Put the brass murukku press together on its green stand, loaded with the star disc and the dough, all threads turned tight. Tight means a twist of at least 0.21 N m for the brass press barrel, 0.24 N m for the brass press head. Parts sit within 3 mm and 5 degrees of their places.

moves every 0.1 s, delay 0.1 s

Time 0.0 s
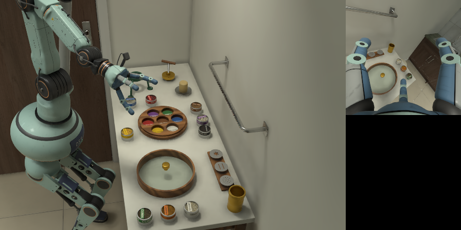C538 R474702548579529447442512420142t500418647i571541647m429541647e363647632

hold
B500499501
B502495504
B504491509
B506486514
B508481518
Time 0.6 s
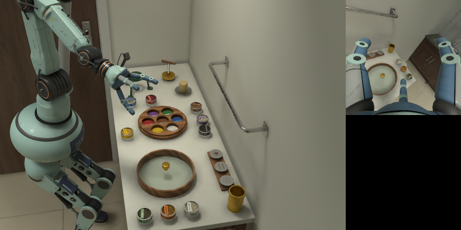C538 R475702547580529448443512419142t500418647i571541647m429541647e363647629

B509477521
B511474525
B512471528
B514468531
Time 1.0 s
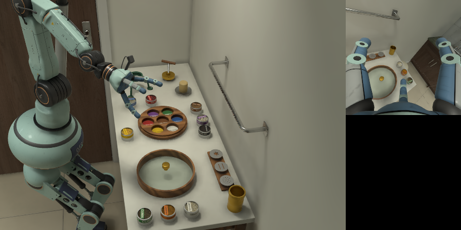C538 R480702543583529453448512416142t500418647i571541647m429541647e364647618

B514466532
B515465534
B516464535
B516463536
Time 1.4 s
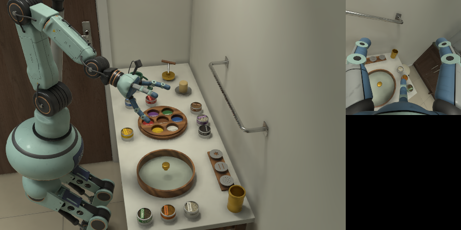C538 R489702537587529461456512411142t500418647i571541647m429541647e366647601

B516463536
B516464535
B515465534
B514468531
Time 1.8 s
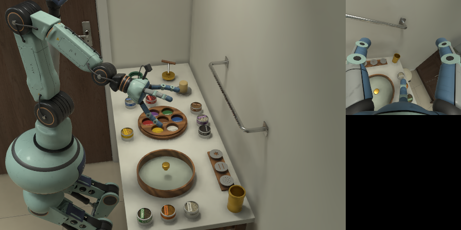C538 R501702532591529471466512407142t500418647i571541647m429541647e371647582

B513470529
B511473526
B510476523
B508479520
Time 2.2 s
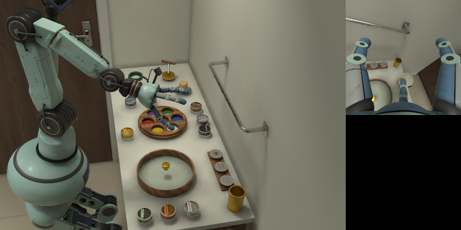C538 R510702529593529479475512404142t500418647i571541647m429541647e377647567

B506483516
B505488511
B503494506
hold
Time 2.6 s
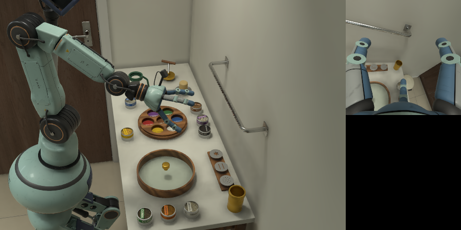C538 R515702527594529484479512403142t500418647i571541647m429541647e381647559

hold
hold
hold
hold
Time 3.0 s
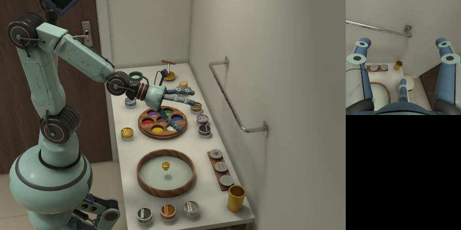C538 R516702528594529484480512403142t500418647i571541647m429541647e381647558

hold
R500501500500500501500t500501500i499500500m501500500
R501508499499500504500t500512500i490494500m510494500
R503517498498500509500
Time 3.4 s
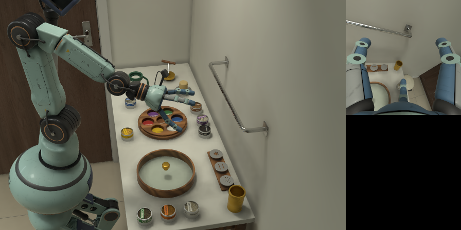C538 R516702528594529484480512403142t500418647i571541647m429541647e381647558

R504529497496500516500t500510499i491495499m509495499
R504539497494500522500t500507499i491495499m509495499
R503544497491498525500t500506500i490494500m510495500
R501545499490495527500t500505500i490494500m510494500
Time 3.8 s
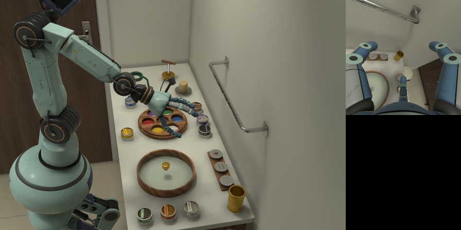C538 R517715526586548482478501402118t500433646i558533647m442533647e388645556

R500543502489491527500t500506500i489494500m511494500
R499539505489488526500t500507500i490494500m510494500
R499535508490486524500t500508500i490494500m510494500
R501533511490483523500t500509500i496497500m504497500
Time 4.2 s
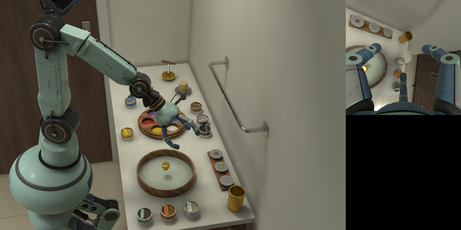C538 R516734526563575480494479402093t500441646i545526647m455526647e402645552

R503531514491480522500t500509500i496498500m504497500
R505528516493478519500t500509500i496498500m504498500
R508527520494476517500t500501500i498499500m502499500
R510525522495474515500t500508499i487493497m513493497
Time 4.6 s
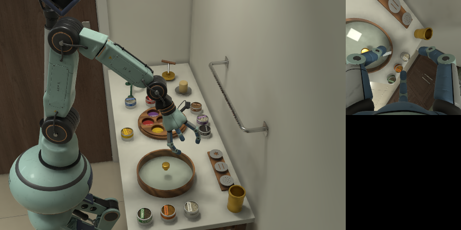C538 R517750533540590484536469412074t500453647i538522647m462522647e421648550

R514524524497473512500t500505500i499499500m501499500
R517525525498471509500
R521526527498470507500
R525525528497470504500
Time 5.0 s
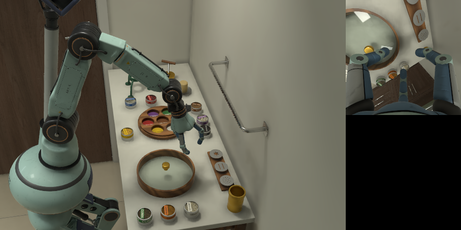C538 R522759543529595492569473433065t500458646i534520646m466520646e432651551

R529526530497470501500
R531526530497471499500
R534528529497473497500
R535528528497475495500
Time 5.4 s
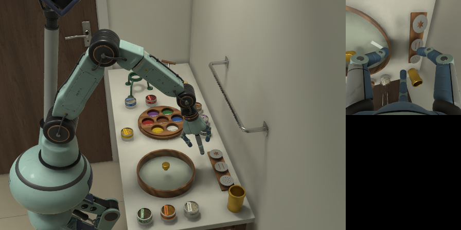C538 R534771556527596499592474471068t500458646i536521647m464521647e447659553

R533525527497479493500
R529522524497484493500
R521516519498489494500
R513510512499493496500
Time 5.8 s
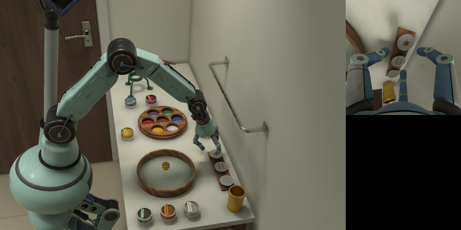C538 R548782568534594504594466502068t500458646i536521647m464521647e460669557

R506505506
hold
hold
hold
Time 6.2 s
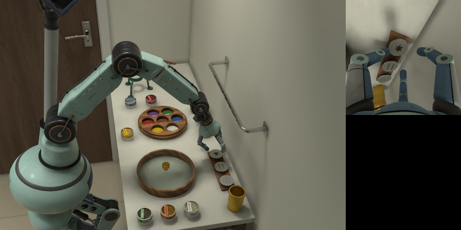C538 R552785571536593505593463509068t500458646i536521647m464521647e462672559

R501507500t500503499i496498499m504498499
R503514501t500510498i487493497m513493497
R504515502499500506500t500504499i494497499m506497499
R503513502499500512500t500498501i503502501m497502501
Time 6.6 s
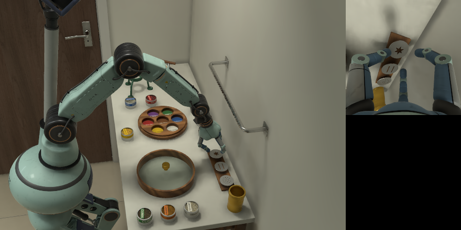C538 R553789572535593505593464509053t500464645i529517645m471517645e464674559

R503511501498500515500
R502510500497500517500
R502509500498500516500
R501509500498500515500
